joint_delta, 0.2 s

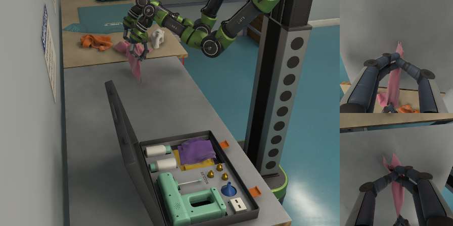R joints 18 16 106 14 -85 161, 577 -358 158, -2 0 -100, -100 -7 2, 0, tips 0 -4 141, 12 6 144, -12 -1 144. L joints -43 32 79 -28 -84 -137, 564 -158 159, -2 0 -100, 100 7 -2, 0, tips 0 7 142, 12 -1 145, -12 0 144. Torso joints 647. Base. Camera 757 1422 884, -18 -81 -56, -98 21 0

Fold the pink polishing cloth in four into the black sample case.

R501494498501508497500t500515492i500487493m500485491 L499496497499506504500t500483491i500516492m500514492 B500500500
